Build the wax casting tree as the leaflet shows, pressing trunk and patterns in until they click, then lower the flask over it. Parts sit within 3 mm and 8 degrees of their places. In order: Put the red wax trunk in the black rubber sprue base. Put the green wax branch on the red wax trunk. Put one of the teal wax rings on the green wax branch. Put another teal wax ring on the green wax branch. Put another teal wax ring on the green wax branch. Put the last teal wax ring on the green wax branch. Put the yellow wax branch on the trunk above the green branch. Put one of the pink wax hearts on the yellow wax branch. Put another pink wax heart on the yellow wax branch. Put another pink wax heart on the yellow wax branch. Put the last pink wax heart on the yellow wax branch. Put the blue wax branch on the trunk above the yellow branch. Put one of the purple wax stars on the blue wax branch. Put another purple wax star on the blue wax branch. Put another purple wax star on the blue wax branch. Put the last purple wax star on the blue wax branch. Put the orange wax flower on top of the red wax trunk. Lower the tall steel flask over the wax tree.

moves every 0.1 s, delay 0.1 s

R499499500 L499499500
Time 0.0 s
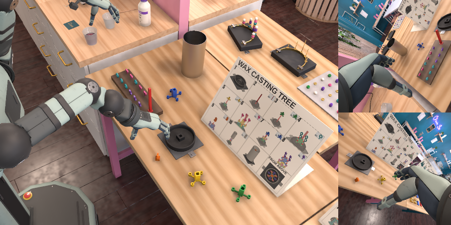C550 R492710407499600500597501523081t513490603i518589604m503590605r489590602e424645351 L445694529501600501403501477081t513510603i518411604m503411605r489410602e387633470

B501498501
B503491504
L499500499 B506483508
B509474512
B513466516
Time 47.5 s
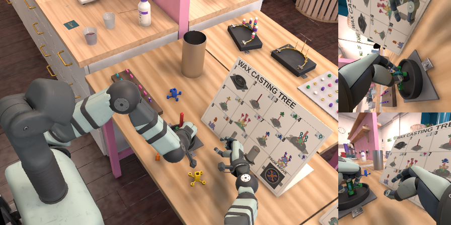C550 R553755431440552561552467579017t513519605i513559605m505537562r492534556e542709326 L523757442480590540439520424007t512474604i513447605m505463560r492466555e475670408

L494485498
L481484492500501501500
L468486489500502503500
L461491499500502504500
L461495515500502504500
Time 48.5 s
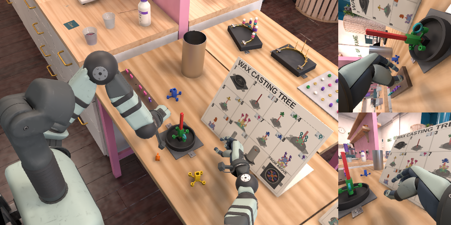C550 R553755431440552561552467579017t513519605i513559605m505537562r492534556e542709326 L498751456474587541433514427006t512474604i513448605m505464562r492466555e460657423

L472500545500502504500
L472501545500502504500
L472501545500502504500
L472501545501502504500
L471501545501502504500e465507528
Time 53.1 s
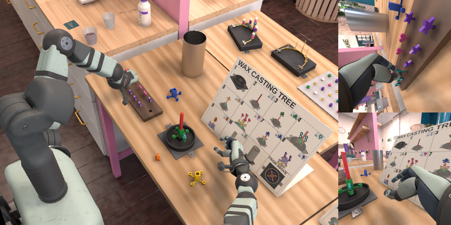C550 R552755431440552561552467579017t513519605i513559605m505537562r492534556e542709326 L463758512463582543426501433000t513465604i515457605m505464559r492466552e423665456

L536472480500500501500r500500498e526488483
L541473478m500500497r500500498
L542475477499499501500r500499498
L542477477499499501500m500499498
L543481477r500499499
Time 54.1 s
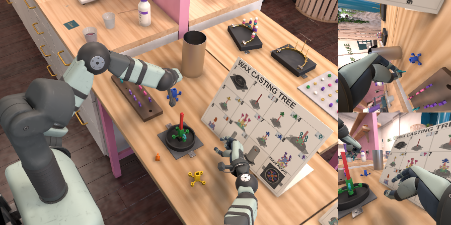C550 R553755431440552561552467579017t513519605i513559605m505537562r492534556e542709326 L508736489459581541426498433000t513465604i515457605m505463554r492464548e453659434

L535502464500500501500
L528510459
L518518457500500501500
L511524456
L507527456499500501500e518517484
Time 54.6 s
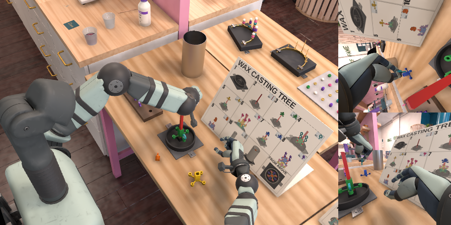C550 R553755431440552561552467579017t513519605i513559605m505537562r492534556e542709326 L524741468458581541426496432000t513465604i515457605m505463554r492464548e468665421

L505526460
L502521472
L499516484
L498508494
hold
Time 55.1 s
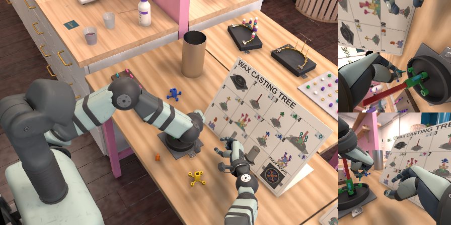C550 R553755431440552561552467579017t513519605i513559605m505537562r492534556e542709326 L526753452457581540426495432000t513465604i515457605m505463554r492464548e475672414

L498500500499500500500
hold
hold
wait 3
L498500501
L498500502
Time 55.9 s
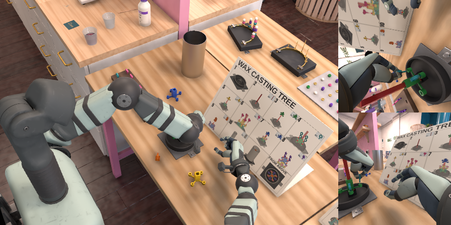C550 R553755431440552561552467579017t513519605i513559605m505537562r492534556e542709326 L526753452457581540426494433000t513465604i515457605m505463554r492464548e475672414

hold
L498499500
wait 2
L498500499499500498500
L498500499498501497500
L498502499498501497500
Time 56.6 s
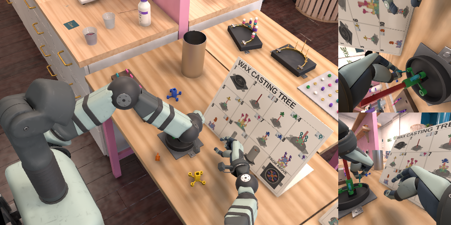C550 R553755431440552561552467579017t513519605i513559605m505537562r492534556e542709326 L526753453458582539426495433000t513465604i515457605m505463554r492464548e474672414

L498503499498500497500
L498505499
L499506500
hold
L499501500
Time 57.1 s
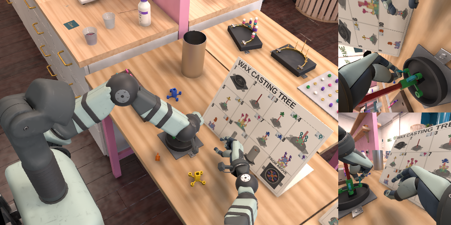C550 R553755431440552561552467579017t513519605i513559605m505537562r492534556e542709326 L526755452461584537426495433000t513465604i515457605m505463554r492464548e474671417

hold
hold
hold
L499501500t501489496i501511495
L499503500t501487495i501513494m500500499r500500499
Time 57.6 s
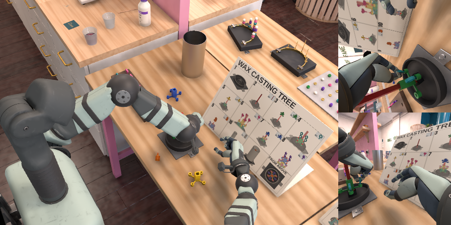C550 R553755431440552561552467579017t513519605i513559605m505537562r492534556e542709326 L526756452461584537426495433000t513465604i515457605m505463554r492464548e474672417

hold
L498502500
hold
Lt501487495m500499499
hold
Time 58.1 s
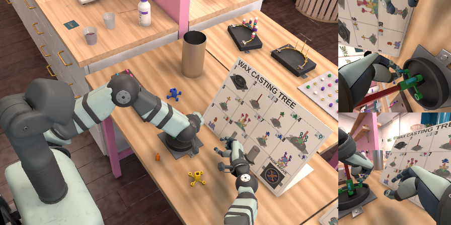C550 R553755431440552561552467579017t513519605i513559605m505537562r492534556e542709326 L526756453462584538426496433000t513465604i521461604m505463554r492464547e474672417

Lt502487495
hold
hold
L496501498499496501500
L494499498499491501500
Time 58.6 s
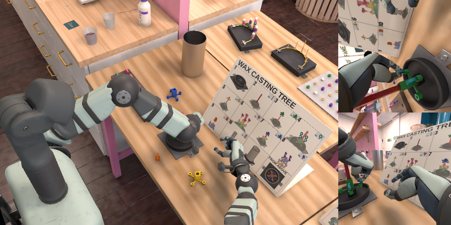C550 R553755431440552561552467579017t513519605i513559605m505537562r492534556e542709326 L526756453461584537426496433000t513464604i521461604m505462553r492464547e474672417

Lt503487495i495511494
L496501499
L496502499t501489496i496512495
L497503500500499500500
Lt502492497i500509496
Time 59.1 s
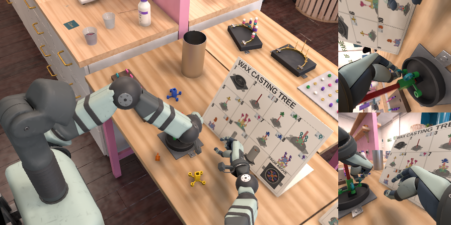C550 R553755431440552561552467579017t513519605i513559605m505537562r492534556e542709325 L525756452458584534431496427000t511464604i516458605m505462553r492464547e475673416

Lt503490496i500509496
Lt504488496i501510496
Lt505485495
hold
hold
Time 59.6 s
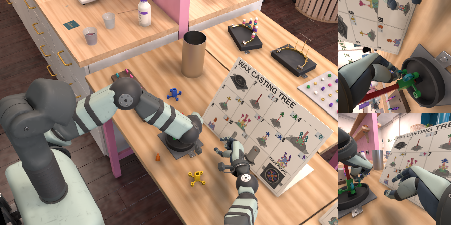C550 R553755431440552561552467579017t513519605i513559605m505537562r492534556e542709326 L525756452458584534432496427000t510466604i515459605m505462553r492464547e476674415

hold
L497499501500497500500
L497497502500494500500
L498497502500495500500
L498499500
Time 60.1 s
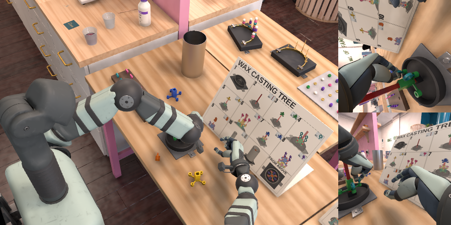C550 R553755431440552561552467579017t513519605i513559605m505537562r492534556e542709326 L525756453457584532435496424000t510465604i515459605m505462553r492464547e476675415

L498501500
L498503500
L498506500
L498508499
L498510499
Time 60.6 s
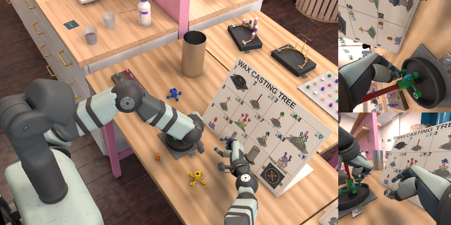C550 R553755431440552561552467579017t513519605i513559605m505537562r492534556e542709325 L525757453457585531437496423000t510465604i515459605m505462553r492464547e477676415

L497512499499500501500
hold
Lt505486495i502511495
L496506500
L496500500
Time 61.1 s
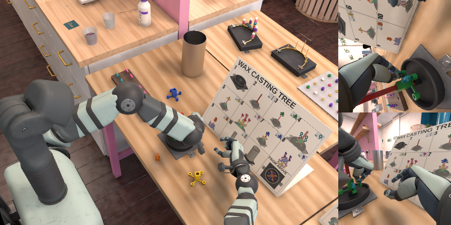C550 R553755431440552561552467579017t513519605i513559605m505537562r492534556e542710326 L525757453457584532437497423000t509466604i514460604m505462553r492464547e477677414

L496496500
L496492499
L497492499t504486495
hold
Li502510496
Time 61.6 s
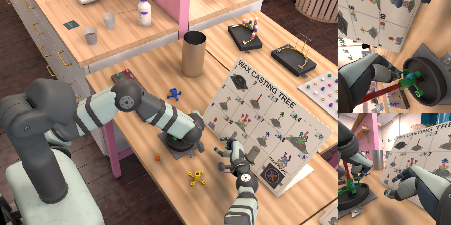C550 R553755431440552561552467579017t513519605i513559605m505537562r492534556e542709325 L525755453456584531437495423000t509466605i515460604m505462553r492464547e476675414

hold
Lt506486495i501508497
Lt506483495i502510496
hold
L498499500
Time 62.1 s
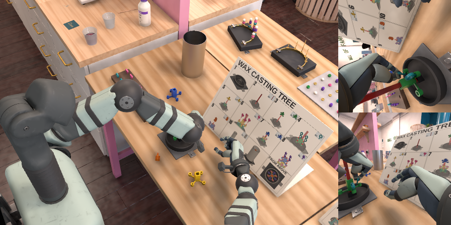C550 R553755431440552561552467579017t513519605i513559605m505537562r492534556e542709326 L525755453456584531437495423000t508466604i515462604m505462553r492464547e476675414

hold
L499496501500499499500t507487496i502510496
L499494501500497498500t507488496i502509496
L498495501501494497500i502508497
L498497502502490495500t506488497i501508497
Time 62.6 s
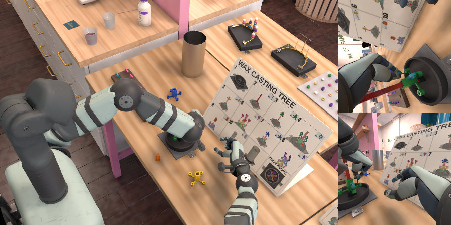C550 R553755431440552561552467579017t513519605i513559605m505537562r492534556e542709326 L525754453456585530438496422000t508465605i515460604m505462553r492464547e476674414

L499499502502486493500i500507497
L498499502502484492500t505490497
L498499503502484492500i501506498
L498499503503485493500m500501501e506511492
L498499502502489494500
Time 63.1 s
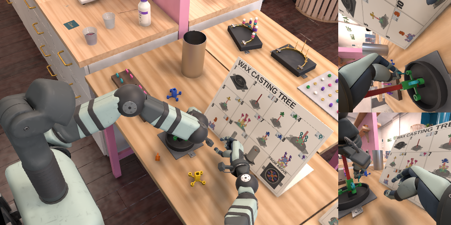C550 R553755431440552561552467579017t513519605i513559605m505537562r492534556e542709326 L525753454461589522459505409000t508466605i515461604m505462553r492464547e478678413

L498500500501493496500
hold
hold
L498499501
L498499501500499500500
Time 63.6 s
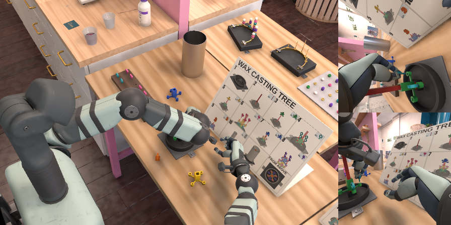C550 R553755431440552561552467579017t513519605i513559605m505537562r492534556e542709326 L525753454464591520471509405000t508465605i515460605m505463554r492464547e479680411

hold
hold
hold
L499500499499502501500r500500501
L499500499497504502500
L499501499497504502500t506490497
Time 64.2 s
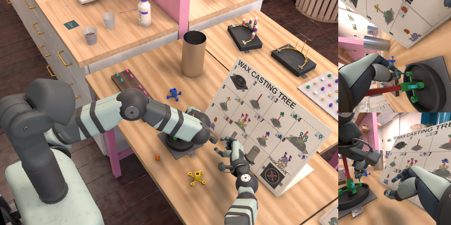C550 R553755431440552561552467579017t513519605i513559605m505537562r492534556e542709326 L525753454463591519471508405000t508465605i515460605m505463554r492464548e480680411

L499503499497504502500
L499506499
L498507500
L498505501
hold
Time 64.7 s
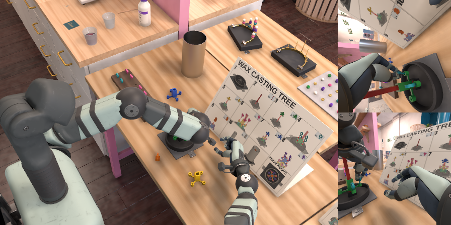C550 R553755431440552561552467579017t513519605i513559605m505537562r492534556e542709326 L525756454461591518466503406000t508465605i515460605m505463554r492464548e479680412

hold
hold
L498500500
hold
hold
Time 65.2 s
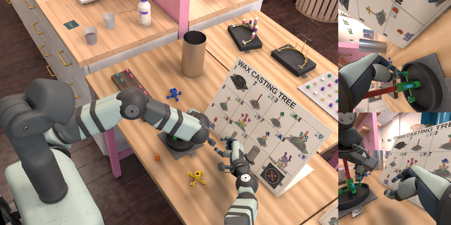C550 R553755431440552561552467579017t513519605i513559605m505537562r492534556e542709326 L525756454461591518466504406000t508465605i515460605m505463554r492464548e479681412

L498501500t505489497i501509497
L498503500t506485495i502512495r500500499
hold
Lt507484495m500500499
hold
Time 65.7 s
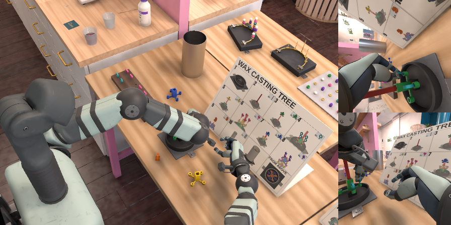C550 R553755431440552561552467579017t513519605i513559605m505537562r492534556e542709326 L525757454462591518466504406000t507466605i515461604m505463554r492464548e480681413

hold
hold
L498500498499502500500
L497498497499504500500
L497498498500503500500
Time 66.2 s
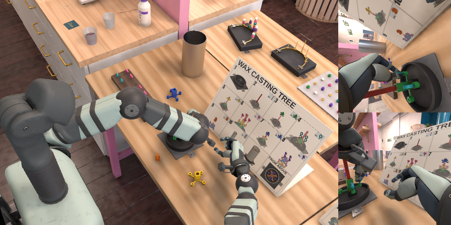C550 R553755431440552561552467579017t513519605i513559605m505537562r492534556e542709326 L525757454462591518464503407000t508465605i515461604m505463553r492464547e479680413

hold
L498501500
L498503500
L498506500
L497509499
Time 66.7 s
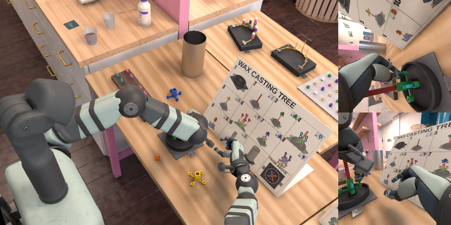C550 R553755431440552561552467579017t513519605i513559605m505537562r492534556e542709326 L525757454462591519462504407000t508465605i515461604m505463553r492464547e479679413

L497511499
L497512500
L497513499
L497512499
L497507498
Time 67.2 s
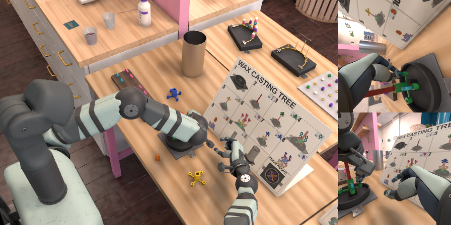C550 R552755430440552561552466579017t513519605i513559605m505537562r492534556e542710326 L525757454463591520463505407000t507465605i515461604m505463553r492464547e479680413

L496502498
L496497499
L497494499
L497493499
Lt506484495m500499500
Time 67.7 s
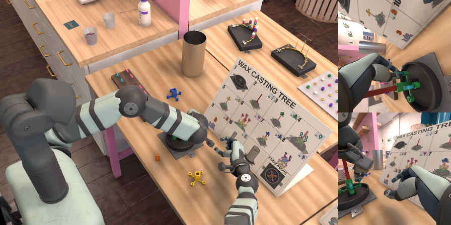C550 R553755431440552561552467579017t513519605i513559605m505537562r492534556e542709326 L525756454462591519462504407000t507465605i515461604m505463553r492464547e479679413

Lt506484494
Lt506483495i502513494
hold
hold
hold
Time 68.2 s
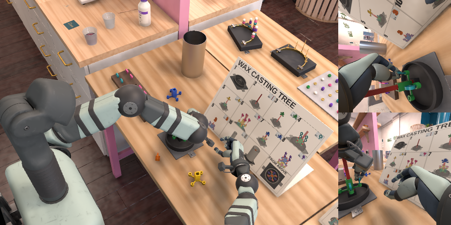C550 R553755431440552561552467579017t513519605i513559605m505537562r492534556e542709326 L525755454462591519462504407000t507464605i516461604m505462553r492464547e478678413

L498494500t507484495i501512495
L498490500t507486495i501511495
L498492500t507487496i501509496
hold
L499499500t508488497i501508497
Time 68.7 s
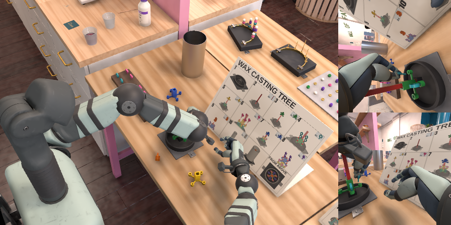C550 R553755431440552561552467579017t513519605i513559605m505537562r492534556e542709326 L525753454462591519462504407000t506464605i515461604m505462553r492464547e478677413

Lt507489497
Li502508497
Li501507497
Lm500501501
hold
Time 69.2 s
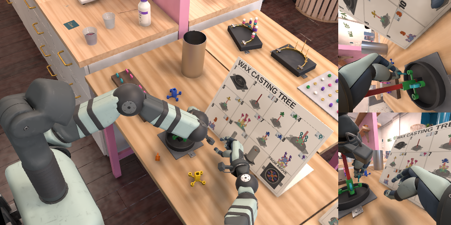C550 R553755431440552561552467579017t513519605i513559605m505537562r492534556e542709326 L525753454462591519462504407000t506464605i515461604m505462553r492464547e478677412

Li501506497
L499500499502499500500
L499500499506499500500i501505498
L499501498510498500500
L500501498513497501500
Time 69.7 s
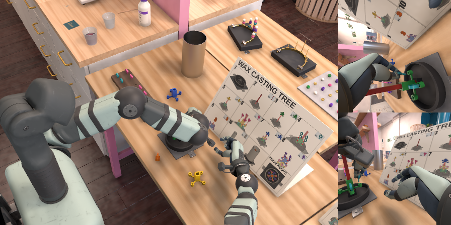C550 R553755431440552561552467579017t513519605i513559605m505537562r492534556e542709326 L525753453462589524463509407000t506464605i515461604m505463554r492464547e479678411

L500503497510498501500i501507497r500500501e510522488
L500504498506499500500
L498507500
L498508501501500500500
L498505500
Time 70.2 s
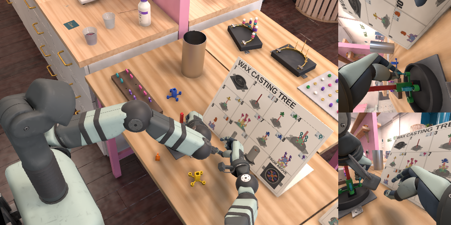C550 R553755431440552561552467579017t513519605i513559605m505537562r492534556e542709326 L526756453460585534466520408000t507464605i515461604m505463554r492464548e483686405

hold
hold
hold
hold
hold
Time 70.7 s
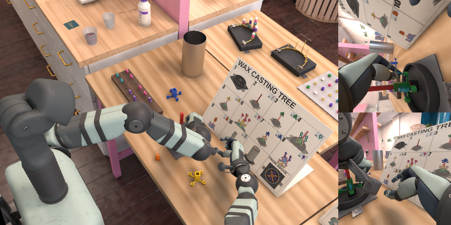C550 R553755431440552561552467579017t513519605i513559605m505537562r492534556e542709326 L526756453460585534466521408000t507464605i515461604m505463554r492464548e483687405

L498501501t507486496i502511495
L497502501t507484495i502512494r500500499
L498502500
Lm500500499
Li501513494
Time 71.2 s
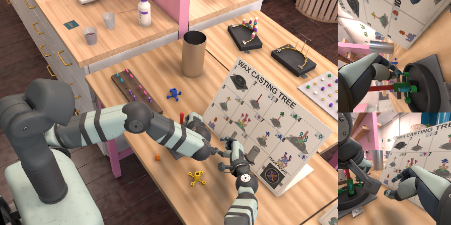C550 R553755431440552561552467579017t513519605i513559605m505537562r492534556e542709326 L526757453460585534466521408000t507463604i516461604m505462554r492464547e483687405

hold
hold
hold
hold
L497500498500503500500
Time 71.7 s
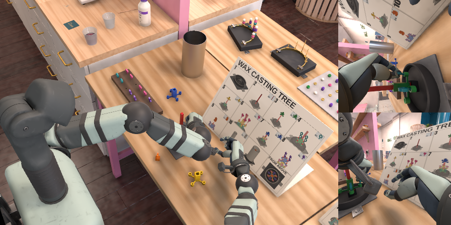C550 R553755431440552561552467579017t513519605i513559605m505537562r492534556e542709326 L526757453460585534466521408000t506462604i516462604m505462553r492464547e483687405

L496498497499505500500
L496498498499504500500
L497499499
L498501499
L498504499t509485495
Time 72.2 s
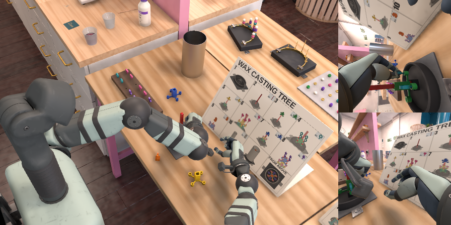C550 R553755431440552561552467579017t513519605i513559605m505537562r492534556e542709326 L526756452462585536461520410000t506463604i516461604m505462553r492464547e482684406

L497507499
L497511499
L498514499
L497515499t507485495
L497516499
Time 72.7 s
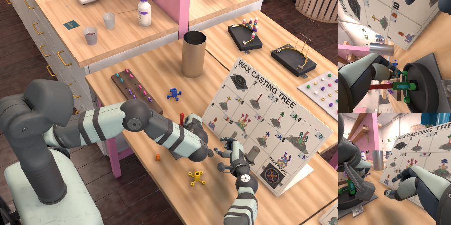C550 R552755430440552561552466579017t513519605i513559605m505537562r492534556e542709326 L526757452463585537462523410000t506463604i515461604m505462553r492464547e482685406

L497515499
L497510499
L497504499
L497499499
L497495499
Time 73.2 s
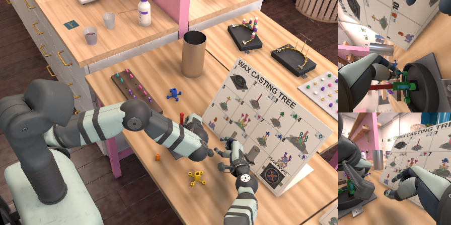C550 R553755431440552561552467579017t513519605i513559605m505537562r492534556e542710326 L526757452462585536462521410000t506463604i516461604m505462553r492464547e482685406

L497494499
hold
hold
L498498500
hold
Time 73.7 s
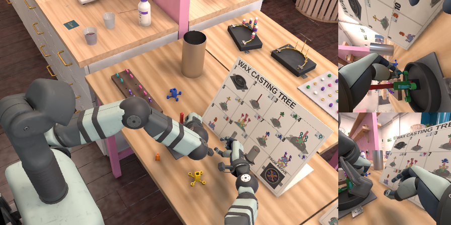C550 R553755431440552561552467579017t513519605i513559605m505537562r492534556e542709325 L525756452462585536461520410000t506463604i516461604m505462553r492464547e482683406

hold
hold
hold
L498494500
L498490500t508487496i501511495
L498492500t508488496i501510495
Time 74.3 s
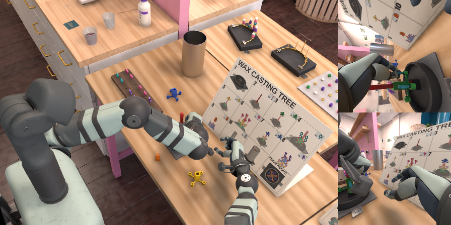C550 R553755431440552561552467579017t513519605i513559605m505537562r492534556e542709326 L525755452462585536461520410000t506463604i516461604m505462553r492464547e481682406

Lt507488497i501509496
L498499500t508488497
Lt507489497i501508497
hold
hold
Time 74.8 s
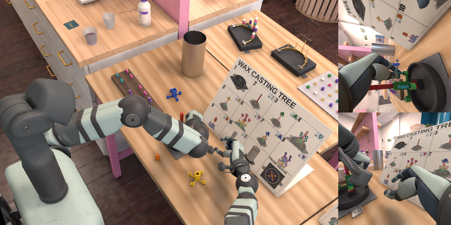C550 R553755431440552561552467579017t513519605i513559605m505537562r492534556e542709326 L525753452462585536461520410000t506464605i515460604m505462553r492464547e481681406

Lt507489497i501507497
hold
Lm500500501
Li501506498
L497500499
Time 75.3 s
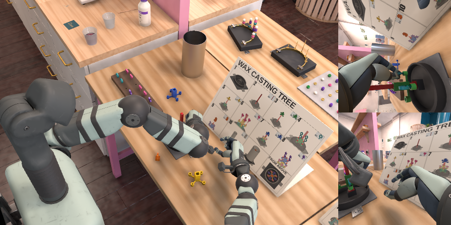C550 R553755431440552561552467579017t513519605i513559605m505537562r492534556e542709326 L526753452462585536461520410000t506465605i515462604m505462553r492464547e481681406

L497503499
L498506500
L498508500
L498507500
hold
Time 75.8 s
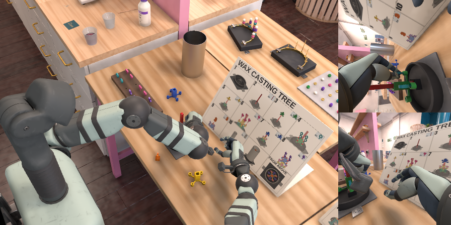C550 R553755431440552561552467579017t513519605i513559605m505537562r492534556e542709326 L525755452462585536461520410000t506464604i514460604m505462554r492464547e481683406

hold
L498501500499500501500
L499503501499500502500t504492498i501506498
L499502501499500502500t501497499i500502499
L499500500498500502500t500501500i500499500
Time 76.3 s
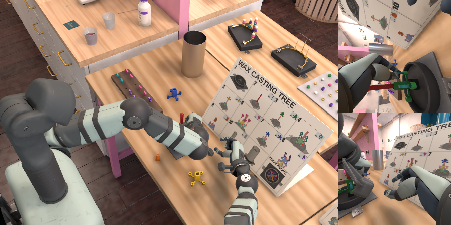C550 R553755431440552561552467579017t513519605i513559605m505537562r492534556e542709326 L525757452461585535461519410000t506464604i515460604m505462554r492464547e482684406

L499499500498500503500
L498499500498500503500t502500500i500498501
L498499500t501500500i499497501
Lt501503500i499495501
Lt504506500i499490501m500501502r500501502
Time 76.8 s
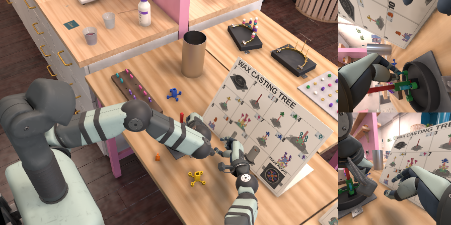C550 R553755431440552561552467579017t513519605i513559605m505537562r492534556e542709326 L526757452457584532460515409000t505466605i515460605m505462554r492464547e482686406

Lt507510500i498483501m500500505r500501504
Lt506506500i498481500m500501506r500501504
Lt503502500i499493498m500500505r500501505
Lt501499500i500502499m500500502r500501504
L498494501t501500500i500504500m500500502
